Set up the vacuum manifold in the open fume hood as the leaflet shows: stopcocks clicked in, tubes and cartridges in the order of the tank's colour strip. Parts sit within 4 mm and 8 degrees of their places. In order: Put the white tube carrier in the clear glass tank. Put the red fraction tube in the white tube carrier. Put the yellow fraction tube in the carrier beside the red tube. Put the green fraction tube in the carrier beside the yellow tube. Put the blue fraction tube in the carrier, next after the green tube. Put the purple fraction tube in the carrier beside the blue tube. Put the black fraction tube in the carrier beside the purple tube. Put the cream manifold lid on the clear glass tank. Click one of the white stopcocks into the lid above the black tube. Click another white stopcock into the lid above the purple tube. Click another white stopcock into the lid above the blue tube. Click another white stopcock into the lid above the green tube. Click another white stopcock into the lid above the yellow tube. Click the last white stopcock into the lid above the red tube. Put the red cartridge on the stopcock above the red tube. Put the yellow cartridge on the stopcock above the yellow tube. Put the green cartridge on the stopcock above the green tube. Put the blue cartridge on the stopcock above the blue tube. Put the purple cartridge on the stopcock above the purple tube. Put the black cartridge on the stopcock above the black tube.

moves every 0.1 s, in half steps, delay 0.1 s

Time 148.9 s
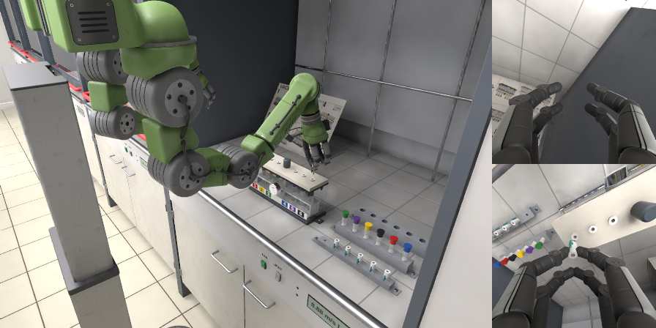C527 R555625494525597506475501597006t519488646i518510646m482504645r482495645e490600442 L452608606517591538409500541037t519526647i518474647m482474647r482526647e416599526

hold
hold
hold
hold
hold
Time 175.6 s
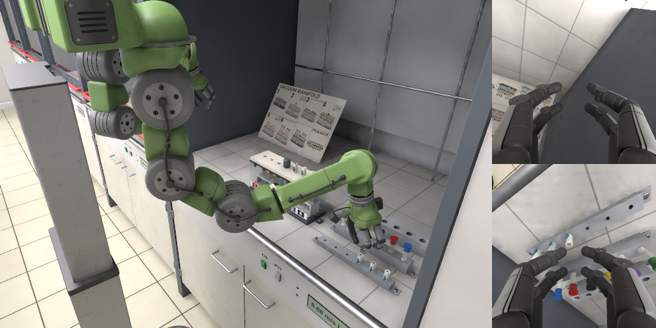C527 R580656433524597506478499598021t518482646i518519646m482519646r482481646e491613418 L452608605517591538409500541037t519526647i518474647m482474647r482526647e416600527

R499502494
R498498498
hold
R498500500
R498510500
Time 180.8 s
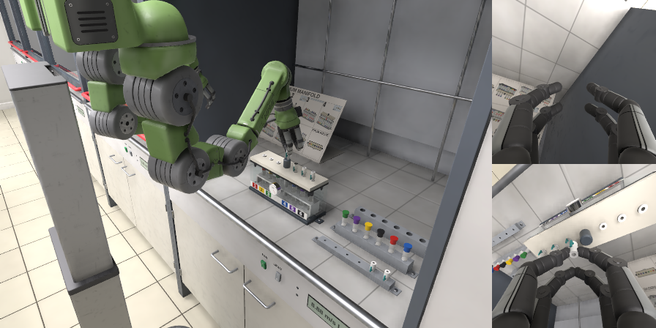C527 R536619513525597505476501597006t518489645i518511645m482506645r482496646e484597451 L451608606517591538409500540037t519526647i518474647m482474647r482526647e416600527

R468522565
R481530538
R493534511
R500522496
R501506494
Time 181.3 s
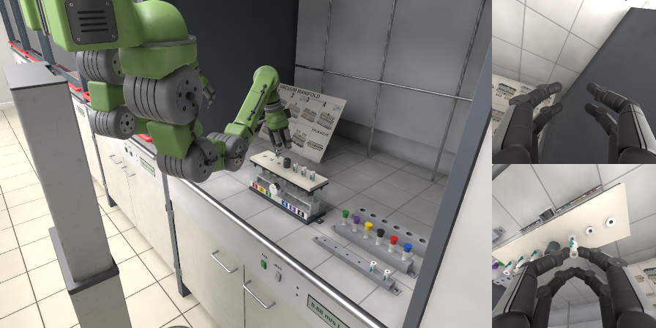C527 R530626526525597505475501597006t518489645i518511645m482506645r482496646e483598460 L451608606517591538409500541037t519526647i518474647m482474647r482526647e416600527

Re493474487
Re493472487
hold
hold
R500506496502500500500
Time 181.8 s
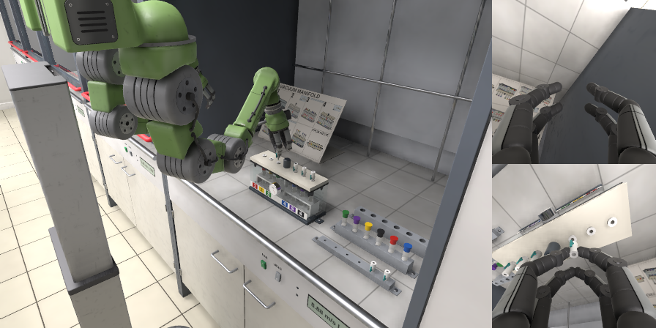C527 R530626525525597506475500597006t518489645i518511645m482506645r482496646e483599459 L451608606517591538409500541037t519526647i518474647m482474647r482526647e416600527

R501516492
R501518492
R500518496
R500518498
R500518498
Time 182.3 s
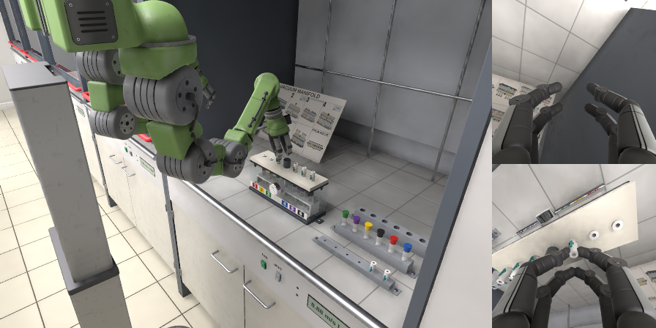C527 R530631525525597507475500597006t518489645i518511645m482506645r482496646e482602458 L451608605517591538409500541037t519526647i518474647m482474647r482526647e416600527

R498522496
R498526496
R500524496t501523488
hold
R500512498
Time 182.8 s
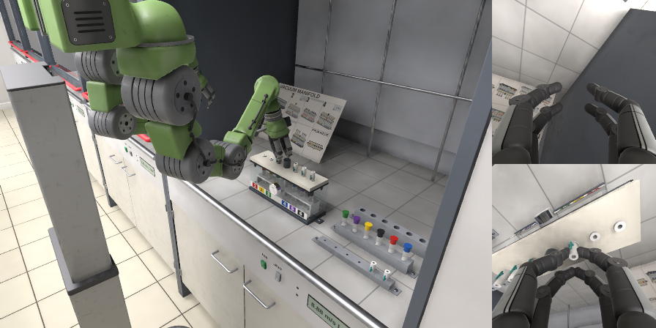C527 R530632525525597507475499597005t518489645i518511644m482506645r482496646e482603458 L451608605517591538409500540037t519526647i518474647m482474647r482526647e416600527

R498502498
R498494496t500524487i500467480
R498490496
R498490496
R498490496
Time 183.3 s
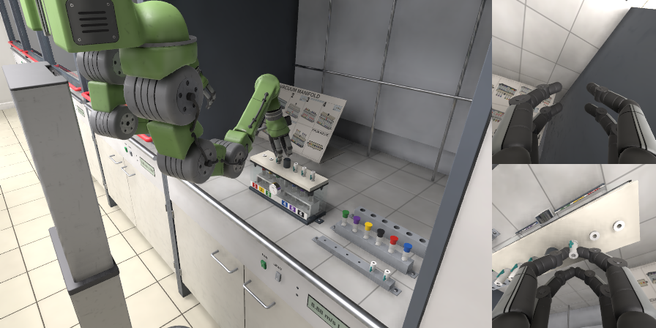C527 R530631525525597506475500597006t518489645i518511645m482506645r482496646e482602458 L452608606517591538409500541037t519526647i518474647m482474647r482526647e416600527

hold
hold
hold
hold
R500500498
Rt501519491i500474486m500474484r500527483
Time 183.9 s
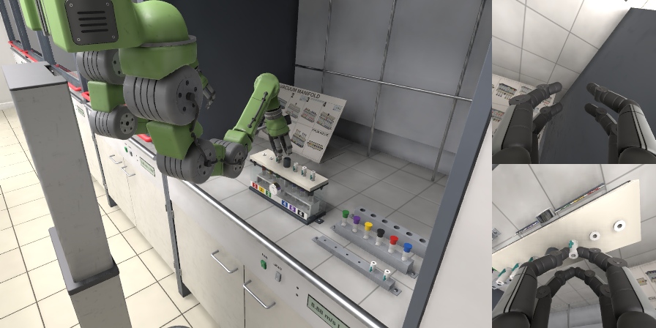C527 R530631525525597507475500597006t518489646i518511645m482506645r482496646e482602458 L451608606517591538409500541037t519526647i518474647m482474647r482526647e416600527

R498500496t500507497i500490496m500490495r500510495
Rt500499500i500501500m500501500r500499500
Rt500499500m500501500r500499500
Rt500499500i500501500m500501500r500499500
Rt500498499i500501499m500501499r500499499
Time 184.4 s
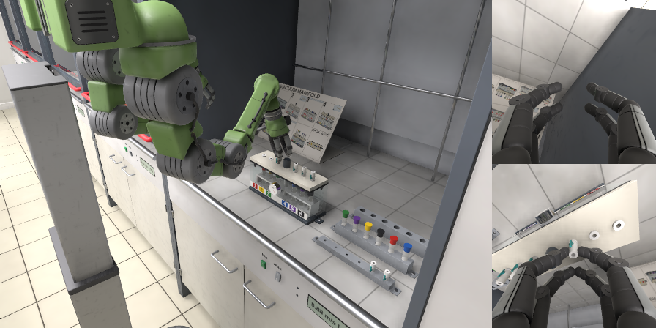C527 R530631525525597507475500597010t518486646i518513646m482508646r482494647e482602458 L451608606517591538409500541037t519526647i518474647m482474647r482526647e416600527

Rt500496500i500504500m500505500r500495500
Rt500495500i500506500m500508500r500490500
Rt500498501i500504501
Ri500501501m500505501
R500496496r500497501
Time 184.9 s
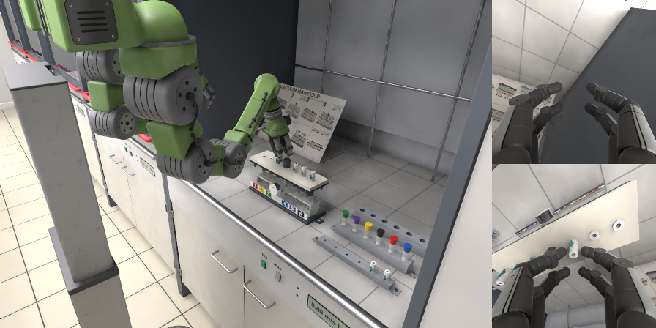C527 R530631525525597507475500597020t518482646i518518646m482515646r482485646e482602458 L451608606517591538409500541037t519526647i518474647m482474647r482526647e416600527

R500478496r500498500
R501462492t500499500i500501500m500502500r500498500
R512456473i500501500
R523462448
R535478425
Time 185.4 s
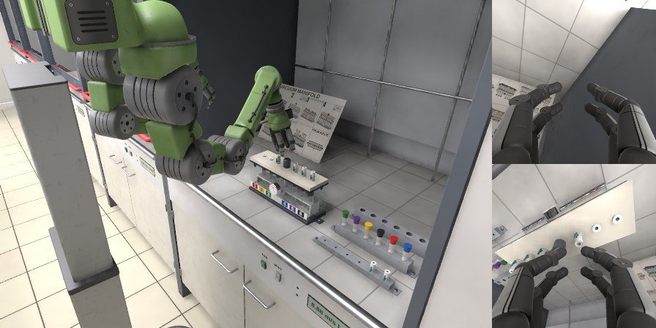C527 R532624521525597507475499597021t518481647i518519647m482518647r482482647e483599458 L451608606517591538409500541037t519526647i518474647m482474647r482526647e416600527

R542494410
R544500404500502500500
R544502404
R544502404
R544504404
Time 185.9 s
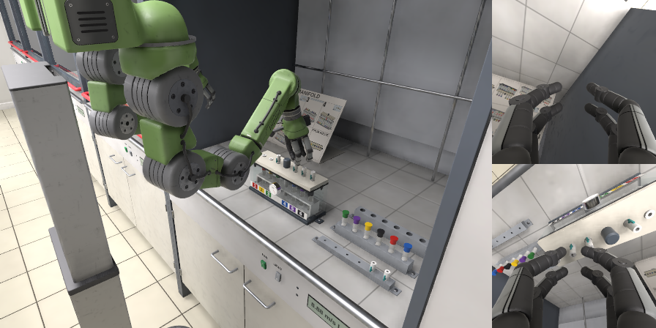C527 R543622497525597508476499597021t518481647i518519647m482518647r482482647e485602444 L451608605517591538409500541037t519526647i518474647m482474647r482526647e416600527

R546506406
R546508406498502500500
R546516408
R548522409498502498500
R548530413
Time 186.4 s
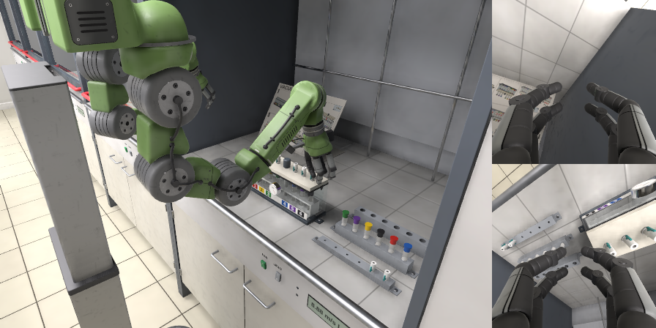C527 R556625472525597507476499597021t518481647i518519647m482518647r482482647e486605432 L451608605517591538409500541037t519526647i518474647m482474647r482526647e416600527

R549536417
R549542421
R549548423
R549550425500502498500
R550552427
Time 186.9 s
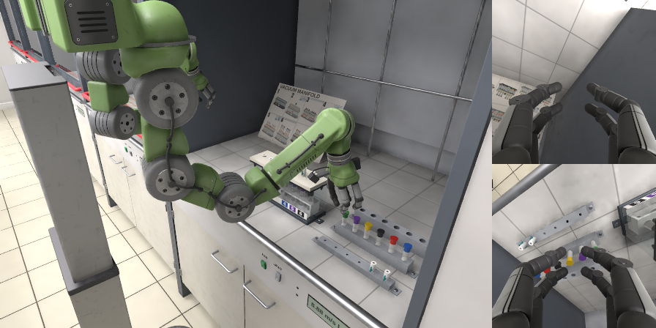C527 R569637450525597506477499597021t518481647i518519647m482518647r482482647e489611424 L451608605517591538409500541037t519526647i518474647m482474646r482526647e416600527

R548554429
R548554429
R548552431
R544548436500502498500
R534536451
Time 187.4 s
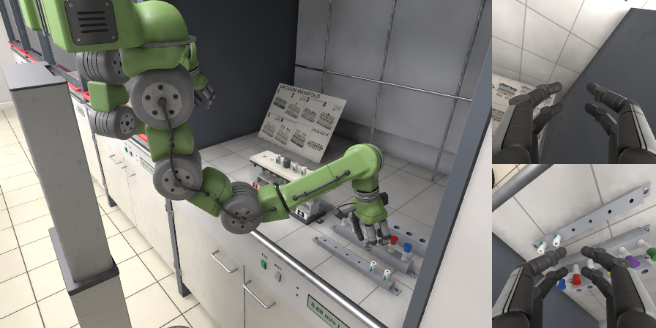C527 R583652431525597506477499597021t518481647i518519647m482518647r482482647e494614418 L452608605517591538409500541037t519526647i518474647m482474647r482526647e416600527

R521524466
R509510483
R500502496
hold
R498498500
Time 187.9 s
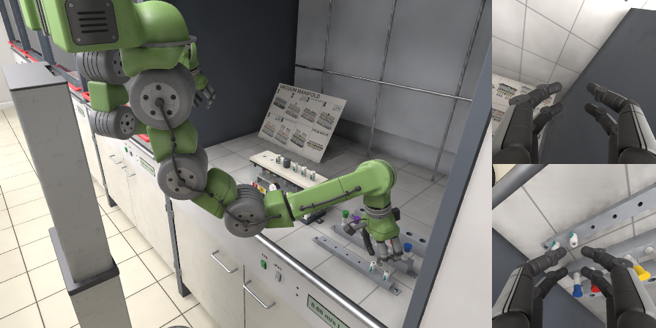C527 R587657425525597506478499598021t518481647i518519647m482518647r482482647e496614415 L452608605517591538409500541037t519526647i518474647m482474647r482526647e416600527

R498500498
R498512498
R496522498
R496524500
R496522500
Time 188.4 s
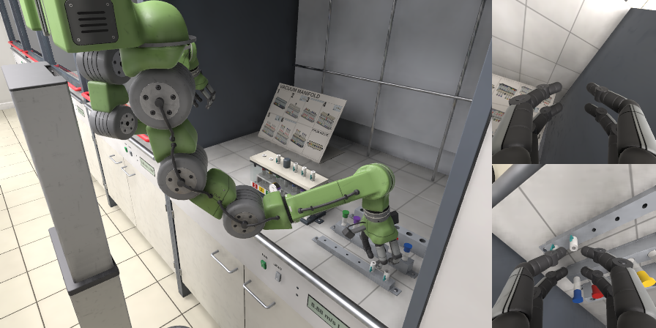C527 R587660425526596506478500598021t518481647i518519647m482518647r482482647e496615415 L452608605517591538409500541037t519526647i518474647m482474647r482526647e416600527

R496512498
R498504498
hold
Rt500503500i500497500m500497500r500503500
Rt500505500i500495500m500495500r500505500
Rt500505500m500495500r500505500
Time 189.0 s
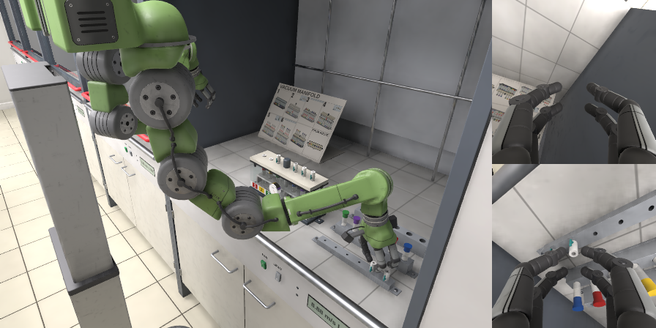C527 R587662425526596506478500598020t518482647i518518647m482518647r482482647e495616415 L452608605517591538409500541037t519526647i518474647m482474646r482526647e416600527

Rt500505500i500495500m500495500r500505500
Rt500505500i500495500m500495500r500505500
Rt501500500i500498500m500495500r500505500
Ri500500499m500495500r500505500
Ri500500499m500495500r500505500
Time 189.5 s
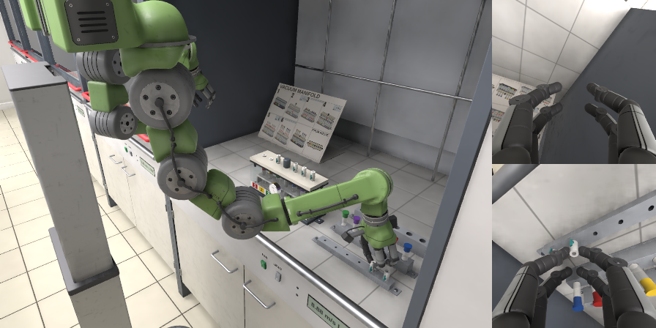C527 R587662425526596506478500598010t518487647i518514647m482510647r482490647e495616415 L452608605517591538409500541037t519526647i518474647m482474647r482526647e416600527

Rt500502499i500498499m500499499r500501499
Rt500512495i500484494m500486493r500514493
Rt500521490i500470485m500474484r500526484
Rt500526485i500463476m500466476r500534476
Ri500464477m500467477r500532477
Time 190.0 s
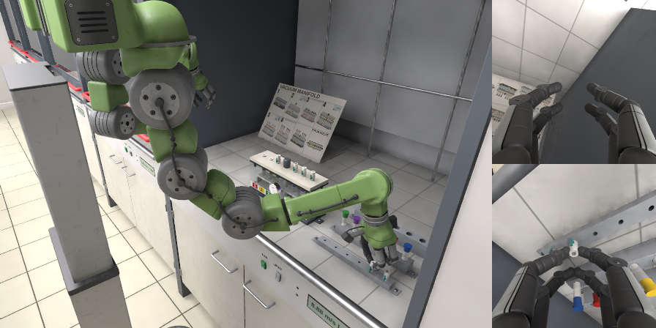C527 R587662425526596506478500598007t519489646i518512646m482505645r482495645e495616415 L452608605517591538409500541037t519526647i518474647m482474647r482526647e416600527

hold
Rr500532478
hold
hold
R498478500
R494456503
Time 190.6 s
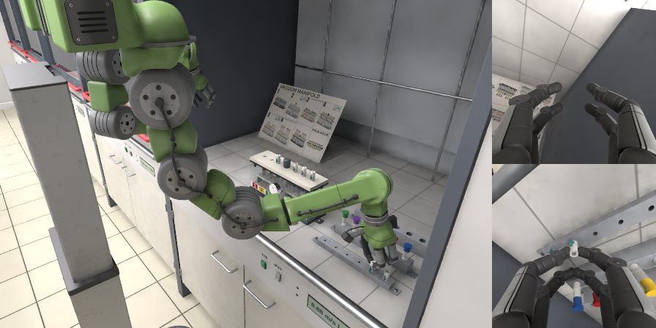C527 R587662425526596506478500598006t519489646i518511646m482505645r482496645e495616415 L452608605517591538409500541037t519526647i518474647m482474647r482526647e416600527

R484440518
R471434537
R459434556
R450438567498500502500
R446438571
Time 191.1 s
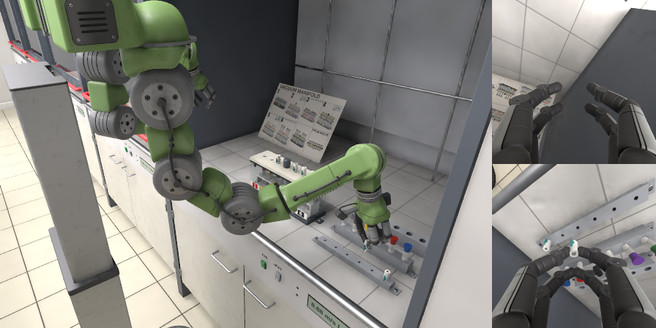C527 R581647432526596506478500598006t519489646i518511646m482505645r482496645e493614418 L452608605517591539409500540037t519526647i518474647m482474647r482526647e416600527

R448440573
R448440573
R446440571
R446440573
R447444575
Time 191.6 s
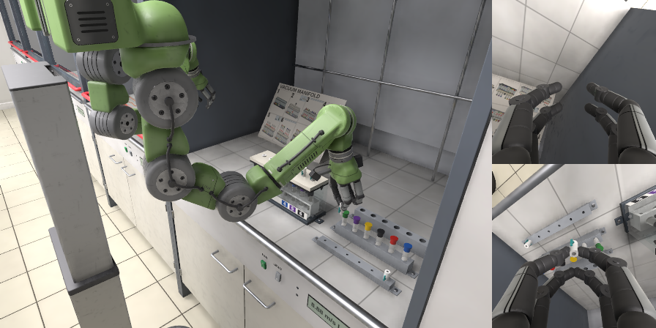C527 R567631452526596505478501598006t519489646i518511646m482505645r482496645e489610424 L452608605517591538409500540037t519526647i518474647m482474647r482526647e416600527

R447452579
R447460581
R447474585
R448484591
R450492593502498500500
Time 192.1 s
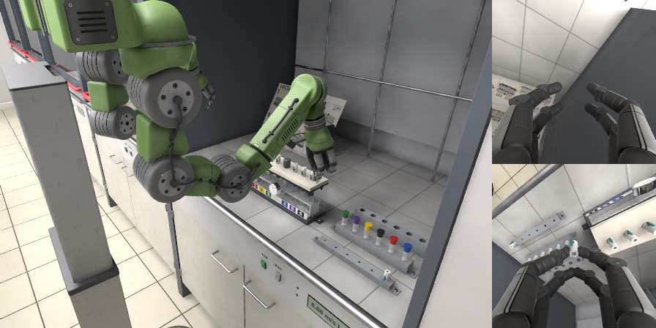C527 R553620474525597505478501598006t519489646i518511646m482505645r482496645e486602433 L451608605517591538409500540037t519526647i518474647m482474647r482526647e416600527

R450496591502496500500
R450498591
R450498591
R450500591
R450498591502498500500
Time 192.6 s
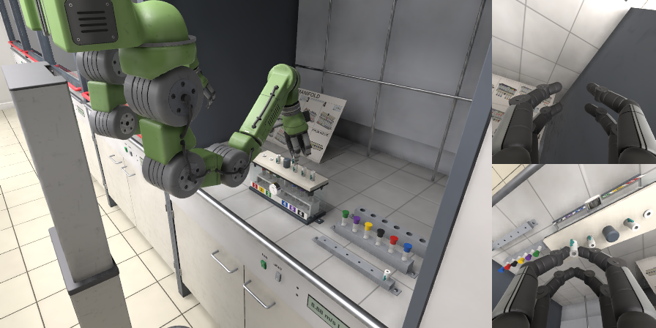C527 R540619501526597505477501597006t519489646i518511646m482505645r482496645e484600446 L451608605517591538409500540037t519526647i518474647m482474647r482526647e416600527

R450498591
R452500591502498502500
R455508582502496502500
R462518572
R478530540
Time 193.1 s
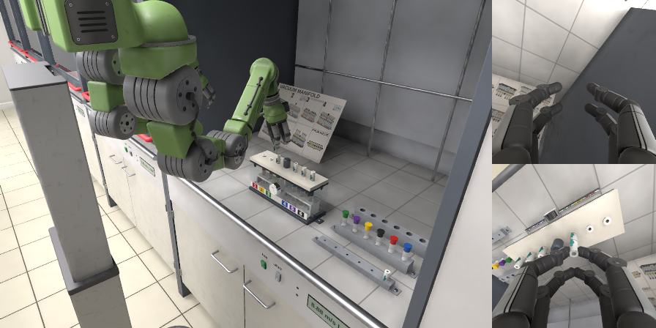C527 R527620526525597505475501597006t519489646i518511646m482505645r482496645e482597462 L451608606517591538409500540037t519526647i518474647m482474647r482526647e416600527

R491534511
R498524496
hold
hold
hold
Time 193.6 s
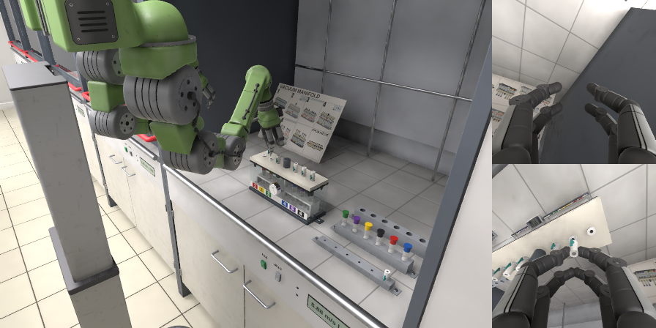C527 R524626532525597506475500597006t519489646i518511646m482505645r482496645e481600465 L451608605517591538409500541037t519526647i518474647m482474647r482526647e416600527

R504504498500496500500
R506510497500494500500
R504514498
R500514496
R499514494
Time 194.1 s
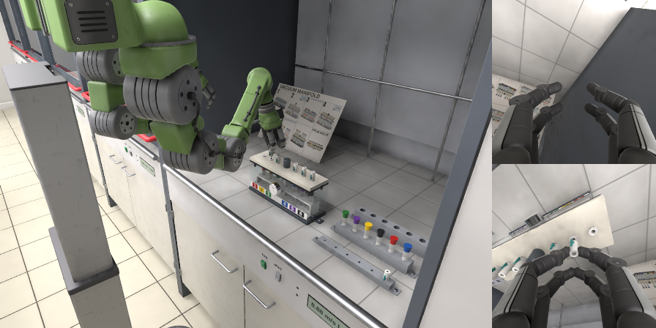C527 R525628533525597507472500596006t519489646i518511646m482505645r482496645e481601464 L451608606517591538409500540037t519526647i518474647m482474647r482526647e416600527

R500514496
R498516496
R500516496
R500522496500498500500t499524487
R500526498
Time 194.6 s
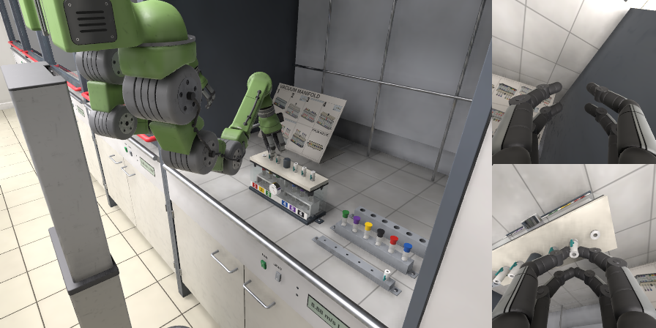C527 R525631532525597508472500596005t519490645i518511646m482505645r482496645e481603463 L451608605517591538409500541037t519526647i518474647m482474647r482526647e416600527

R500524496
hold
R502512496
R500502496
R500496496
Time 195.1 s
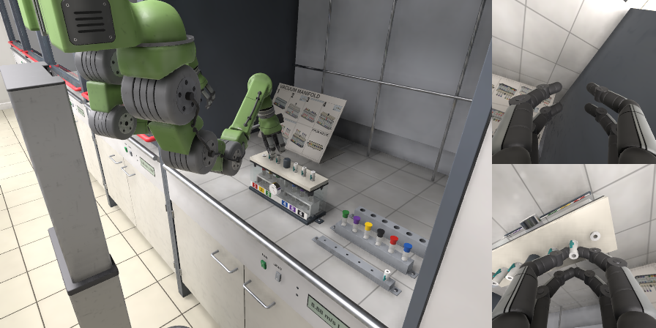C527 R525632533524597508471499596005t518489645i518511645m482505645r482496645e481603463 L451608605517591538409500541037t519526647i518474647m482474647r482526647e416600527

R500490496t500526486i500465479
R500488496
hold
hold
hold
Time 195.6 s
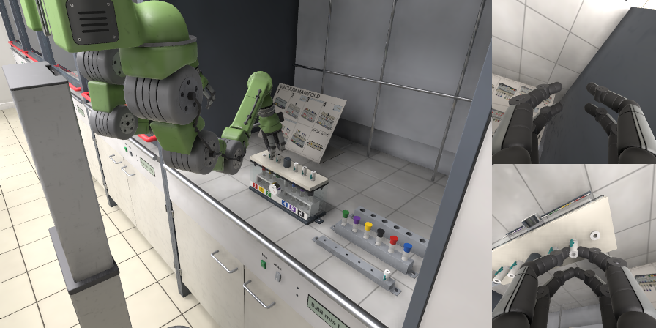C527 R525631533525597507471500596006t518489646i518511646m482505645r482496645e481603464 L452608606517591538409500541037t519526647i518474647m482474646r482526647e416600527

hold
hold
R500500496
R500502496t500520490i500472485m500475485r500525485
Rt500507497i500489496m500491496r500509496
Rt500499500i500500499m500501500r500499500
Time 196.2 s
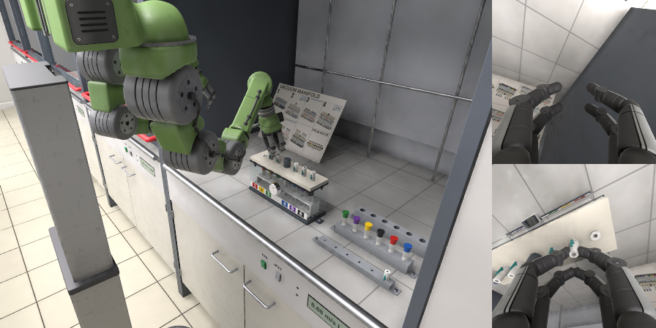C527 R525631532525597507471500596006t518489646i518511646m482505645r482495645e481603463 L451608606517591538409500541037t519526647i518474647m482474647r482526647e416600527

Rt500499500i500501500
Rt500499500i500501500m500501500r500499500
Rt500498500i500501500m500501500r500499500
Rt500495500i500504500m500506500r500494500
Ri500505499m500508500r500491500
Rt500498500i500503500m500508501r500492501
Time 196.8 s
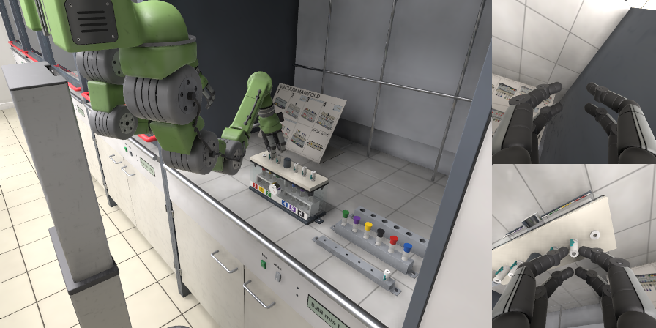C527 R525631532525597508471500596016t518483647i518516646m482510646r482490645e481603463 L451608606517591538409500541037t519526647i518474647m482474647r482526647e416600527

Ri500501500
R500496496r500497501
R500478496
R501460492t500499500i500501500m500502500r500498500
R511456469
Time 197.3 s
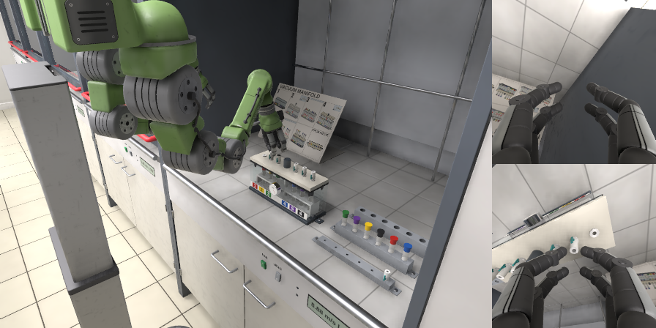C527 R525628532525597508471500596019t518482647i518518646m482517646r482483647e481602464 L451608606517591538409500541037t519526647i518474647m482474647r482526647e416600527

R527464441500502500500
R539480420
R546494406
R549500399498502500500
R549502399
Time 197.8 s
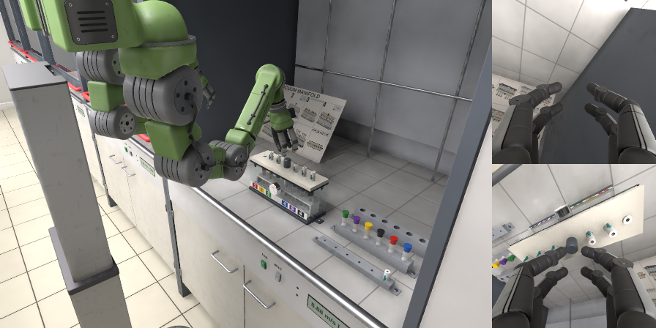C527 R534622514525597508472499596021t518481647i518519646m482518646r482482646e484602455 L451608605517591538409500541037t519526647i518474647m482474647r482526647e416600527

R549502401498502500500
R549502403
R549504401498502500500
R549504401
R549508401500502500500
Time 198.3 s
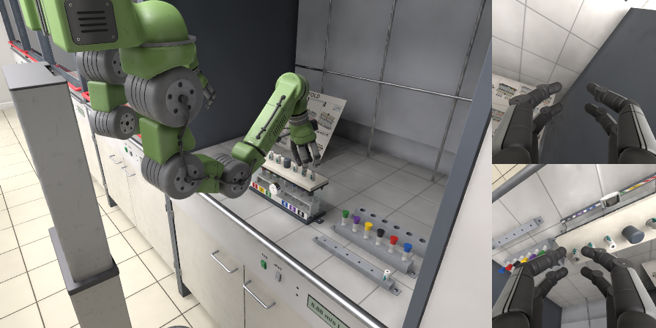C527 R547623487525597507473500596021t518481647i518519646m482518646r482482646e485605440 L451608606517591538409500541037t519526647i518474647m482474647r482526647e416600527

R551514403
R552520407498504500500
R552526409
R552532413
R555538417500502498500
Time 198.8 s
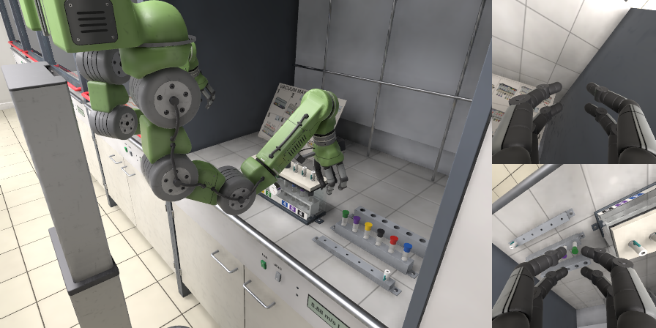C527 R561628462524597507475499597021t518481647i518519646m482518646r482482646e488609429 L451608605517591538409500541037t519526647i518474647m482474647r482526647e416600527

R555544419
R553546421
R553548423500502498500
R553548423
R553550423498502498500
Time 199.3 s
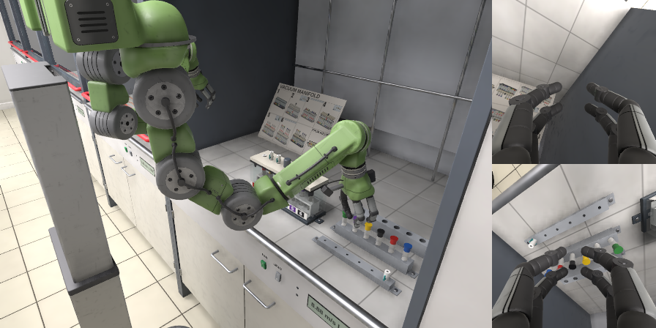C527 R577641440525597507476499597021t518481647i518519646m482518646r482482646e493614421 L452608605517591538409500541037t519526647i518474647m482474647r482526647e416600527

R553548423498502498500
R553548425500502498500
R550544431
R537534446500502498500
R525522462
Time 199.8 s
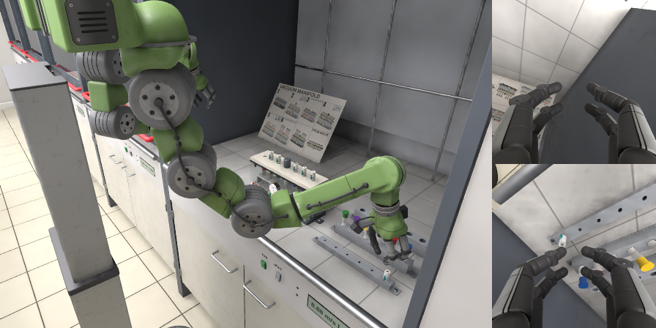C527 R591654420525597506478499597021t518481647i518519646m482518646r482482646e501614414 L452608605517591538409500541037t519526647i518474647m482474647r482526647e416600527

R510510481
hold
hold
hold
hold
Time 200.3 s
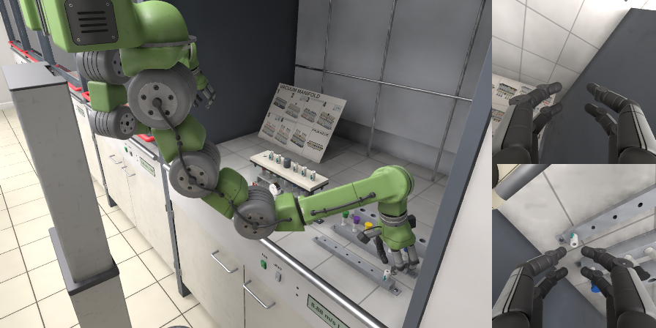C527 R593656417525597506478500598021t518481647i518519646m482518646r482482646e502614412 L451608605517591538409500541037t519526647i518474647m482474647r482526647e416600527

hold
R498512500
R498524500
R496528500
R496524498
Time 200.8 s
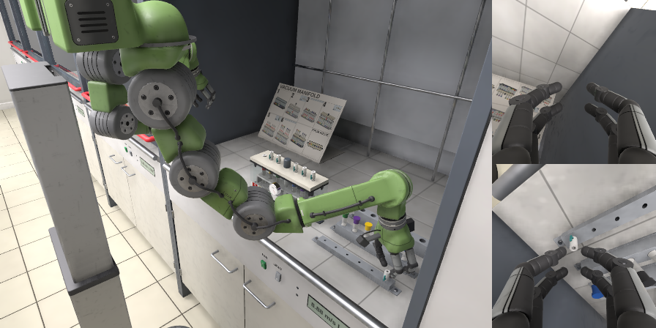C527 R593660417525597506478500598021t518481647i518519646m482518646r482482646e502614413 L452608605517591538409500541037t519526647i518474647m482474647r482526647e416600527

R498512500
R498502500
hold
Rt500503500i500498500m500498500r500502500
Rt500505500i500496500m500495500r500505500
Rt500505500i500496500
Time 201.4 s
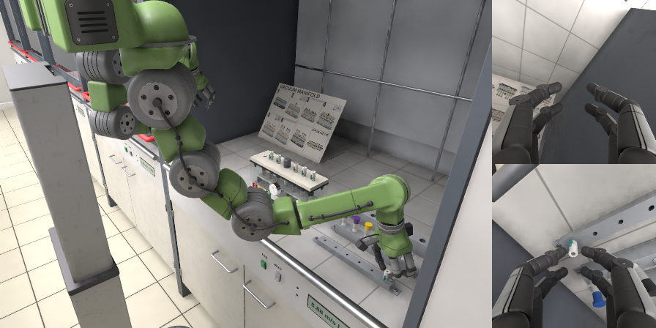C527 R593663417525597506478500598020t518482647i518518646m482518646r482482646e501615413 L452608605517591538409500541037t519526647i518474647m482474647r482526647e416600527

Rt500505500i500496500m500495500r500505500
Rt500505500i500496500m500495500r500505500
Rt500505500i500496500m500495500r500505500
Rt500500499i500501500m500495500r500505500
R498500498t500499499m500495500r500505500
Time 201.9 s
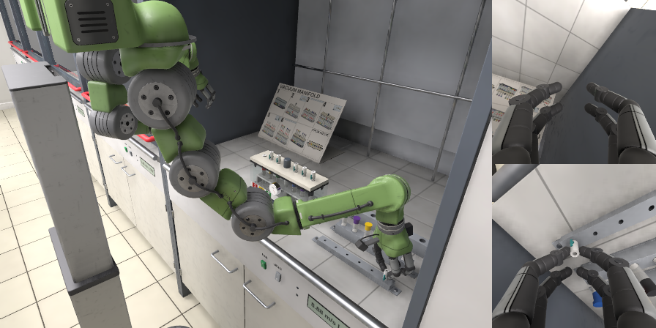C527 R593662417525597506478500598010t518489647i518515647m482511647r482490647e501615413 L452608605517591538409500541037t519526647i518474647m482474647r482526647e416600527

Ri500500499m500495500r500505500
Rt500511496i500485494m500488494r500512494
Rt500521490i500471486m500475484r500525484
Rt500527485i500463478m500466475r500534475
hold
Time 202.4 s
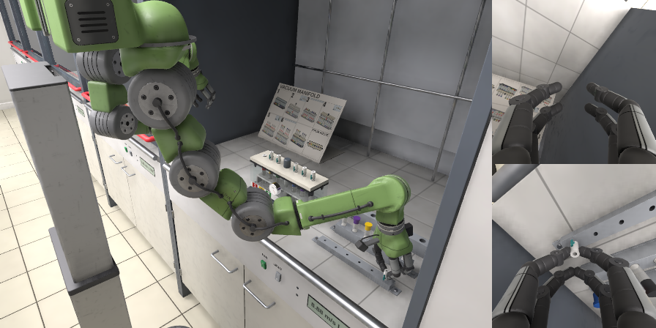C527 R593663417525597506478500598007t518490646i518513646m482505646r482495646e501615413 L452608605517591538409500541037t519526647i518474647m482474647r482526647e416600527

Rm500468477r500532477
hold
hold
R498478500
R496458502
R484444520
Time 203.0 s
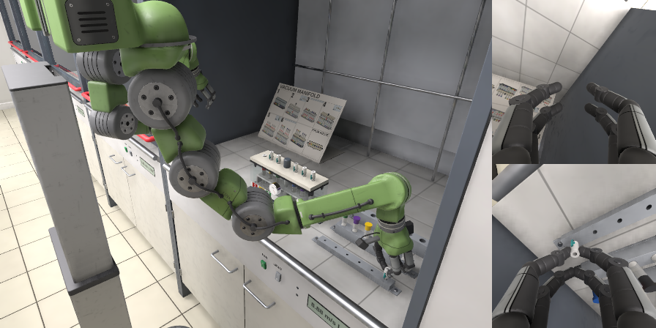C527 R593660417526596506478500598006t518491646i518513646m482505645r482495645e501615413 L452608605517591538409500541037t519526647i518474647m482474647r482526647e416600527

R469438537
R457440554
R448446567
R446448573
R446448573
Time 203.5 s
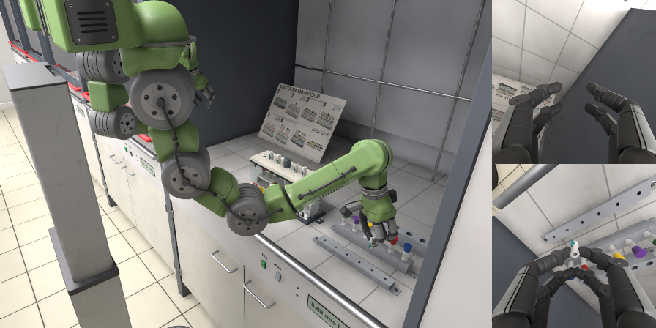C527 R583644430526596506478500598006t518491646i518513646m482505645r482495645e497615417 L451608605517591538409500540037t519526647i518474647m482474647r482526647e416600527

R446448573
R444448573
R444450573
R444450571
R444450573
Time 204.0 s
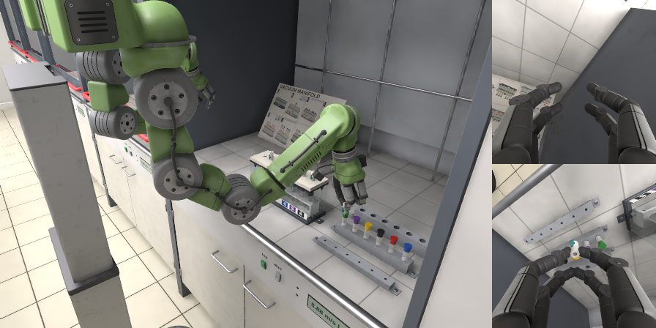C527 R569630450526596506478500598006t518491646i518513646m482505645r482495645e492612424 L452608605517591538409500540037t519526647i518474647m482474647r482526647e416600527

R445452575
R445460577
R447468581
R447478585
R447486585
